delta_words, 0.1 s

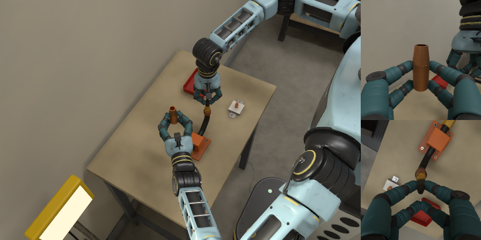R 41 918 677, 1 100 0, -100 1 -2, 6, tips 19 -11 130, 19 11 131, -19 5 128, -19 -5 128. L -70 857 552, -16 0 99, 99 0 16, 19, tips 18 18 130, 19 -17 130, -19 -18 130, -19 17 130. Base. Camera 1904, -5 84 54, 100 6 0

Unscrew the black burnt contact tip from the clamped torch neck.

R left 6 up 1 near 1 ccw 18 close 6t500521489i500466478m500474482r500526481 L right 0 tipaway 0 close 15t500476489i500540470m500541470r500461474 B500500500
